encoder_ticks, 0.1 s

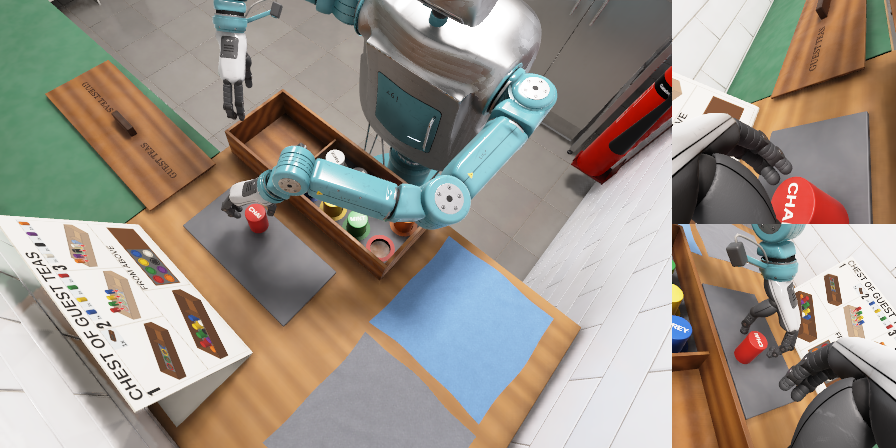R joints 121 67 -78 120 96 -75 22, 488 -231 202, 0 0 -100, 82 57 0, 79, tips 15 -1 124, 22 94 125, 4 94 125. L joints 97 6 -71 68 69 -67 10, 631 -68 77, 0 0 -100, -64 77 0, 57, tips 15 -12 125, 21 -83 125, 4 -84 125. Torso joints 172. Base. Camera 818 319 844, -34 -27 -90, -67 74 3
3423,2811,1164,3416,3142,1195,2297,79,15,-1,124,22,94,125,4,94,125,3150,2112,1235,2825,2838,1288,2164,57,15,-12,125,21,-83,125,4,-84,125,172,0,0,2048

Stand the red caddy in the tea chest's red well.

3423,2810,1164,3416,3142,1195,2297,79,15,0,124,21,94,125,4,94,125,3146,2113,1233,2825,2834,1292,2164,56,15,-10,125,21,-84,125,4,-83,125,173,0,0,2048
